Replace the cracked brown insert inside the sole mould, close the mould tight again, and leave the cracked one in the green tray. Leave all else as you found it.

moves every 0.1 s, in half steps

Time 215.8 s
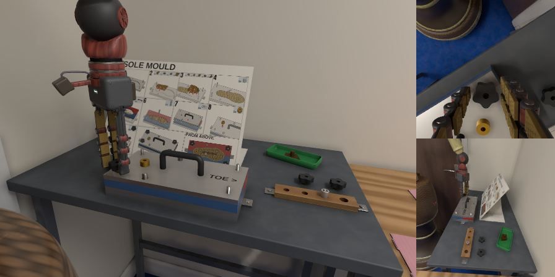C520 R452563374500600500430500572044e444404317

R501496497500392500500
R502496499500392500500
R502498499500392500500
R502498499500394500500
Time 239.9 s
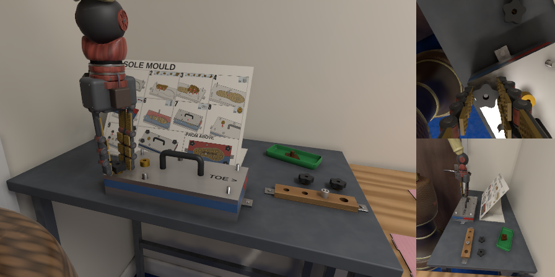C520 R451564374500600500563500577033e445405318

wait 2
R502496496500498500511
R504496495500496500500
hold
R504496495500496500500
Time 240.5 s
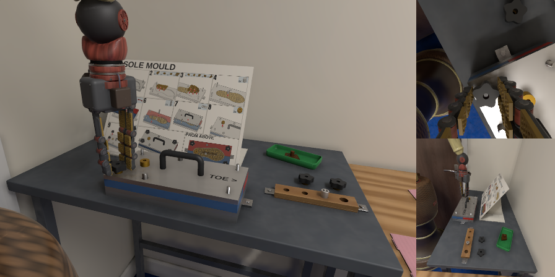C520 R451563374500600500562500578038e445405318

hold
R502498499
hold
hold
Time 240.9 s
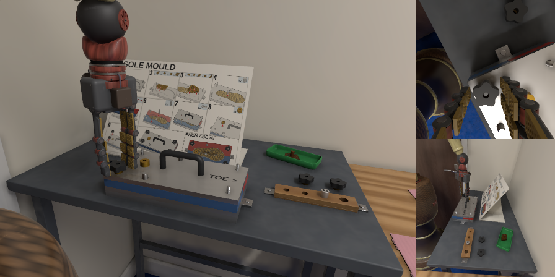C520 R452564374500600500561500579044e445405318

hold
hold
hold
R502496496
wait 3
R502478499
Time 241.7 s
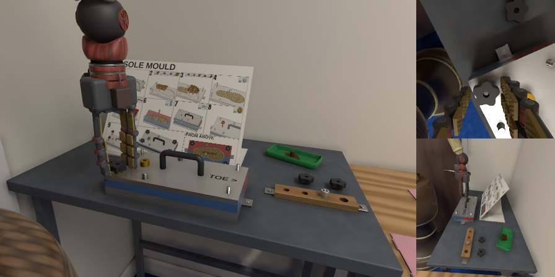C520 R452563373500600500561500579044e445404318

R502462499500498500500
R500460500500486500500
R498472504500468500500
R490482521500442500500
